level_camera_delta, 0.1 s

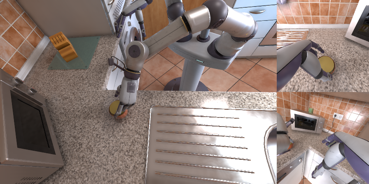R -98 399 577, -18 90 -40, -96 -25 -13, 106, tips 16 -12 136, 28 115 137, 6 116 138, -18 116 134. L -177 527 268, -56 83 -2, -14 -7 99, 51, tips 17 -1 137, 27 -102 138, 6 -36 98, -11 -30 87. Camera 601, -13 84 52, 99 15 0

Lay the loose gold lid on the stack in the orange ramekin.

R500500500 L514465508499500501501t500500500i500500500m500500501r500500500
